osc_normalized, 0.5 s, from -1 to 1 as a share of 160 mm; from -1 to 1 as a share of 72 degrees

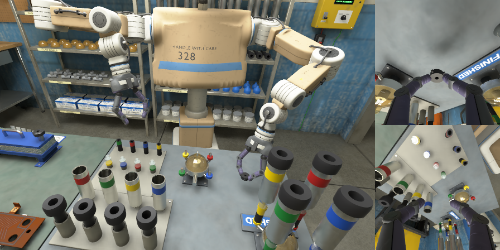R 342 -250 1002, 26 22 -94, -64 77 0, 52, tips 0 -34 146, 0 34 146. L 450 145 829, 22 -27 -94, 79 62 1, 22, tips 0 18 145, 0 -20 146. Base. Camera 950 -104 1357, -84 5 -54, 4 100 3

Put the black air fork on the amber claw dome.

[0.000, -0.002, 0.000, 0.000, 0.000, 0.000, 0.18, 0.000, 0.000, 0.000, 0.000, 0.000, 0.000, -0.218, -0.482, 0.429, -0.001, 0.002, -0.236, 0.89, 0.000, 0.000, 0.000, 0.000, 0.000, 0.000, 0.000, 0.000, 0.000]
